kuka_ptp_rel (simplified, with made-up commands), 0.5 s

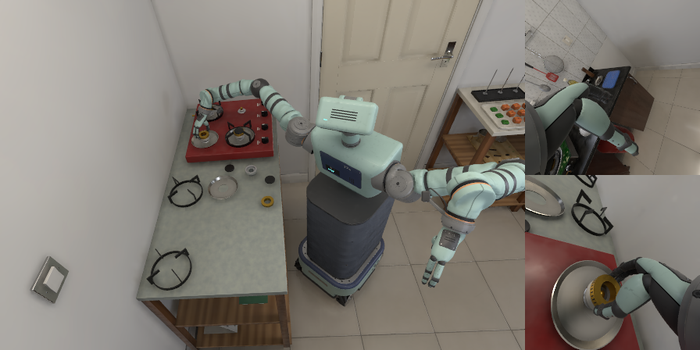R joints 103 129 -124 61 -43 67 91, 271 -753 104, -1 0 -100, 100 -1 -1, 50, tips 12 8 104, 19 71 105, 5 70 105. L joints 62 133 -19 106 144 -94 59, 400 426 385, 0 0 -100, -97 -25 0, 81, tips 13 10 103, 18 -89 104, 3 -90 105. Torso joints 156. Base. Camera 887 419 1118, -44 -52 -73, -69 71 -9

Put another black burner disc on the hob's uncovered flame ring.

R: GRIP(68.3)
R: SET_thumb({thumb_x -0.9, thumb_y -11.5, thumb_z -0.1})
R: SET_index({index_x -0.1, index_y 9.6, index_z 0.0})
R: SET_middle({middle_x 0.0, middle_y 11.1, middle_z 0.1})
